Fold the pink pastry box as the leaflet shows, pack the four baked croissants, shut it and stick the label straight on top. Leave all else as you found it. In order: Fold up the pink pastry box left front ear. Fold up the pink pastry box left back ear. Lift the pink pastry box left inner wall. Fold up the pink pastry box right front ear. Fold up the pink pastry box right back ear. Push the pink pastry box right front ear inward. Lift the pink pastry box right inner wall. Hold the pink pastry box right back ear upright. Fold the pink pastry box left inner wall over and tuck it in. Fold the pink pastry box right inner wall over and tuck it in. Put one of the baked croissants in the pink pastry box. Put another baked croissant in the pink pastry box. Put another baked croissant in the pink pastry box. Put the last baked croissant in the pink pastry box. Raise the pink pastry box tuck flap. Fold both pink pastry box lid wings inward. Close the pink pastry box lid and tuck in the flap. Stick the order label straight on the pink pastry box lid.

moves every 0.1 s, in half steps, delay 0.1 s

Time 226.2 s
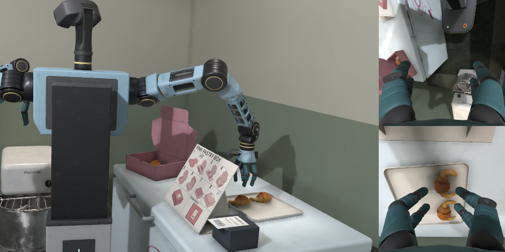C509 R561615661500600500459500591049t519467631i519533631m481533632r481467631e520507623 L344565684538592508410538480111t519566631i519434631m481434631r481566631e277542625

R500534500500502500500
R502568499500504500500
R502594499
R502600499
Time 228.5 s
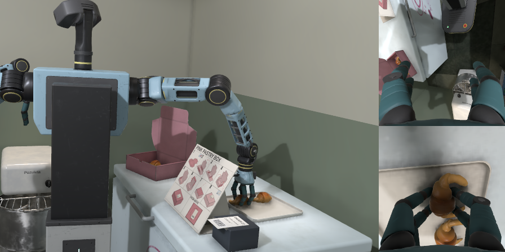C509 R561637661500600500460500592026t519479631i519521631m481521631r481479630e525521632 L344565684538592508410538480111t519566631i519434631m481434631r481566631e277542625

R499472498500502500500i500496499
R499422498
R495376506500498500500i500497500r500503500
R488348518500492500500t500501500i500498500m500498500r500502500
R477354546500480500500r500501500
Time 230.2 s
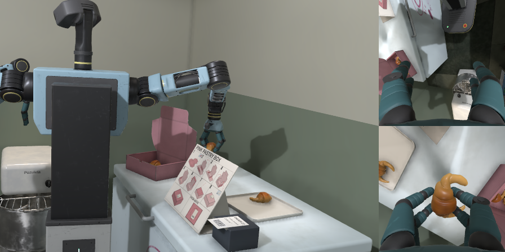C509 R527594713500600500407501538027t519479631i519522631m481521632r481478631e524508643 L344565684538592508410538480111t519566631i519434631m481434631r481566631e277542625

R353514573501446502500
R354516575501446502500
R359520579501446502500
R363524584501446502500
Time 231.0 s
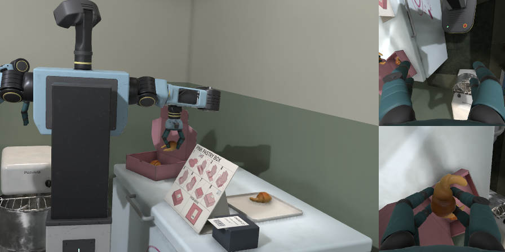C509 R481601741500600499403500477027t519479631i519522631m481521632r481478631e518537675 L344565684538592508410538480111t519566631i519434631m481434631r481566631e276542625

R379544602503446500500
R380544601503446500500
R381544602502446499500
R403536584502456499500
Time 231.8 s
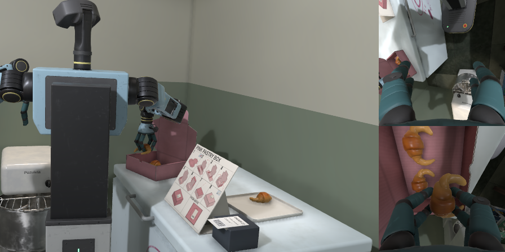C509 R448613769500600499425500433027t519479631i519522631m481521632r481478631e485553702 L343565684538592508410539480111t519566631i519434631m481434631r481566631e276542625

hold
hold
hold
R502538499
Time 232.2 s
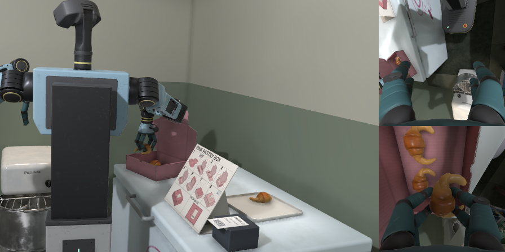C509 R449613769500600500426500433027t519479631i519522631m481521632r481478631e485553701 L344565684538592508410538480111t519566631i519434631m481434631r481566631e276542625

R500578497e481520501
R502610496
R500616497
R502598499
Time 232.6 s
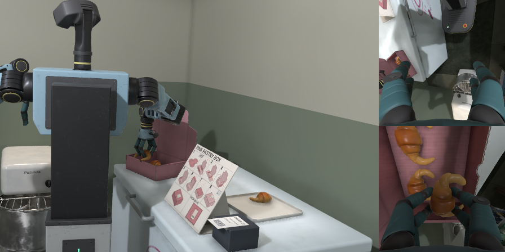C509 R449622769500600500426500433027t519479631i519522631m481521632r481478631e483555701 L344565683538592508410538480111t519566631i519434631m481434631r481566631e276542625

R500572497
R500542497
hold
hold
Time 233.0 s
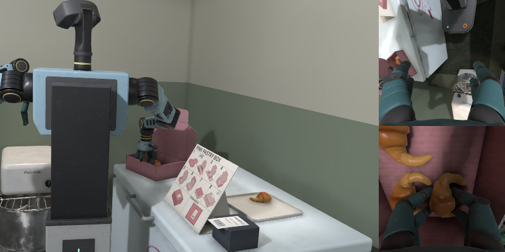C509 R449636769500600500426500433027t519479631i519522631m481521632r481478631e478560701 L344565684538592508410539480111t519566631i519434631m481434631r481566631e276542625

hold
hold
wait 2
R502496496
hold
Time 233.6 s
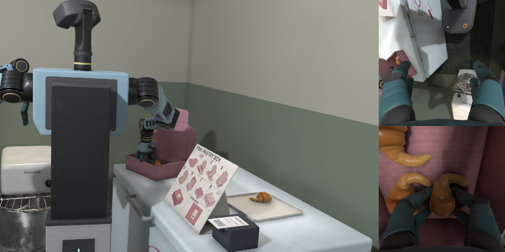C509 R449637769500600500426500433027t519479631i519522631m481521632r481478631e477560701 L344565684538592508410539480111t519566631i519434631m481434631r481566631e276542625

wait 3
Rt500500499i500500499m500500499r500501500
Rt500495500i500505500m500505500r500495500
Rt500490500i500509500m500510500r500490500
Rt500490500i500510500m500510500r500489500
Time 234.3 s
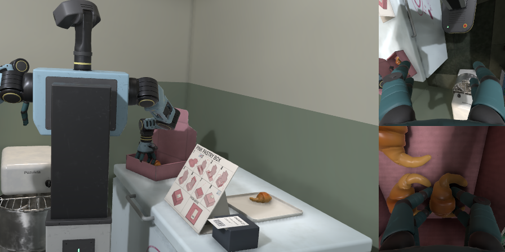C509 R449637769500600500426500433030t519477631i519523631m481523631r481478631e478560701 L344565684538592508410539480111t519566631i519434631m481434631r481566631e276542625

Rm500508500
Rr500496500
hold
hold
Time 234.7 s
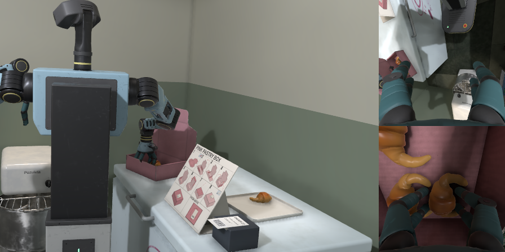C509 R449637769500600500426500433049t519467631i519533631m481533631r481467631e478560701 L344565684538592508410539480111t519566631i519434631m481434631r481566631e276542625

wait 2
R500470497
R500418497
R509372491500504500500
R524348478500510500500
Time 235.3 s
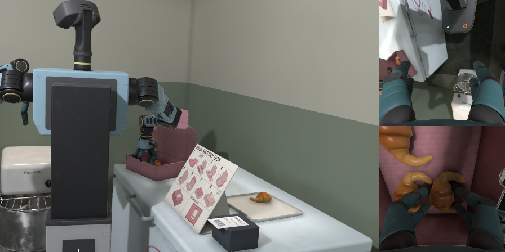C509 R449630769500600500426500433049t519467631i519533631m481533631r481467631e480559701 L344565684538592508410539480111t519566631i519434631m481434631r481566631e276542625

R551362454500522500500
R582390426502534499500
R606422404502546499500e628454421
R618442390502552499500e627442406
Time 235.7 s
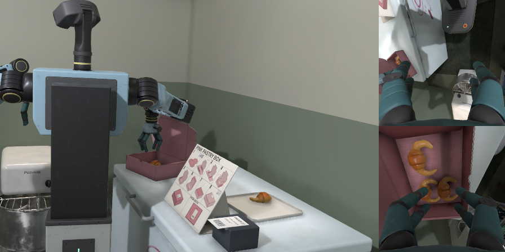C509 R457609762500600502418502443049t519467631i519533631m481533631r481467631e494552697 L344565684538592508410539480111t519566631i519434631m481434631r481566631e276542625

R625452386500554500500
R628458386500554500500
R630462390500556500500
R632464393502556499500
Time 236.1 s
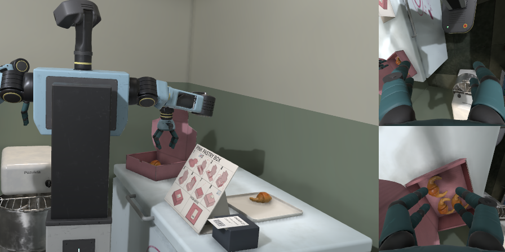C509 R477601744501600504405503470049t519467631i519533631m481533631r481467631e515541680 L344565684538592508410539480111t519566631i519434631m481434631r481566631e276542625

R639468398502556499500
R642470403502556499500
R647474410502556499500
R650478414502556499500e498406401
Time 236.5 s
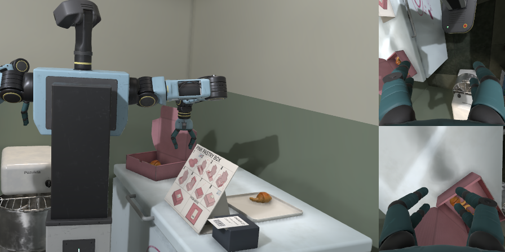C509 R500596728503600505400503501049t519467631i519533631m481533631r481467631e524521660 L344565684538592508410539480111t519566631i519434631m481434631r481566631e276542625

R650482417503556500500e491426408
R651486419504556499500e487444421
R651492416503556498500e487458431
R650500414503556498500
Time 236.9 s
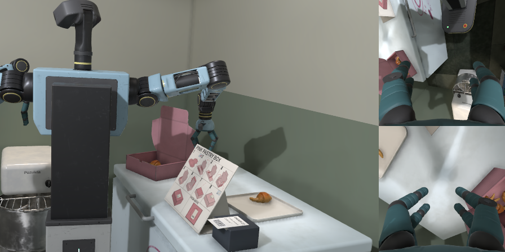C509 R527594713505600506407503536049t519467631i519533631m481533631r481467631e523506641 L344565684538592508410539480111t519566631i519434631m481434631r481566631e277542626

R646512412503556498500
R642524410503556498500
R637538406503556498500
R633548404503556498500
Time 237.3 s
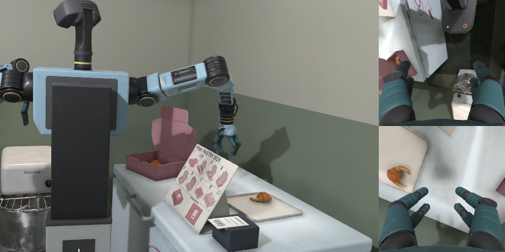C509 R551597699507600506422502563049t519467631i519533631m481533631r481467631e522504634 L344565684538592508410539480111t519566631i519434631m481434631r481566631e277542625

R630558404503554498500
R628562403503554498500
R626564405502554496500
R624564406502554496500
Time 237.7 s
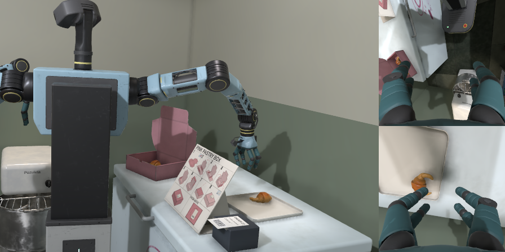C509 R572607684509599506446500584049t519467631i519533631m481533631r481467631e524510634 L344565684538592508410539480111t519566631i519434631m481434631r481566631e277542625

R602552422502546496500
R565532451
hold
hold
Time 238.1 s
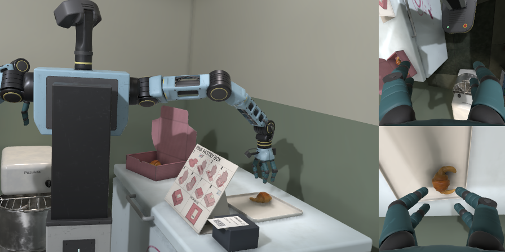C509 R585614674511599505463499593049t519467631i519533631m481533631r481467631e525517636 L344565684538592508410538480111t519566631i519434631m481434631r481566631e277542625

hold
hold
hold
hold
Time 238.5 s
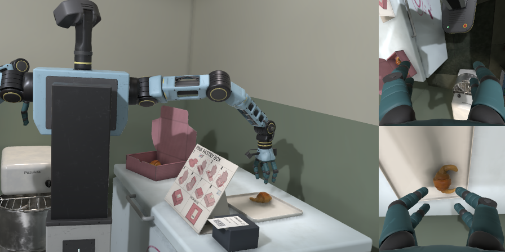C509 R586614674512599505463500593049t519467631i519533631m481533631r481467631e525517636 L344565684538592508410538480111t519566631i519434631m481434631r481566631e277542625

R497500500
R496500498
R496500498
hold
hold
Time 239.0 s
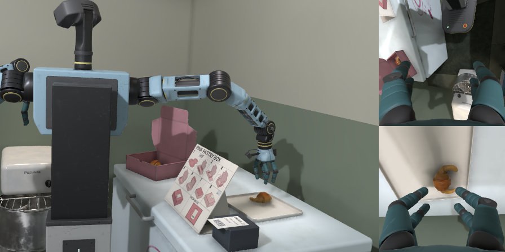C509 R586614674512599504463500593049t519467631i519533631m481533631r481467631e525517636 L344565684538592508410538480111t519566631i519434631m481434631r481566631e277542626

R499534498
R499568498
R500596500500498500500
R500600500
